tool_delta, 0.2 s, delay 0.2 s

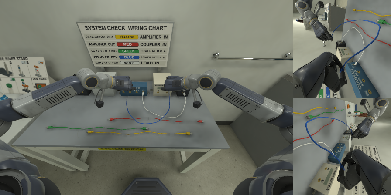R 130 370 459, 0 70 71, -100 0 0, 3, tips 18 33 106, 19 58 108, 6 45 62, -10 43 56, -22 42 51. L -113 370 460, 0 71 71, -100 -1 1, 3, tips 18 -33 106, 18 -58 108, 6 -45 63, -10 -44 55, -22 -42 50. Base. Head 0 44. Camera 563, 0 70 72, 100 0 0

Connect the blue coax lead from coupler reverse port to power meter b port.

R512477575500500500497t500509496i502490494m500500500r500500500l500500500 L511476575500500500497t501489495i503512493m500500500r500500500l500500500 B500500500
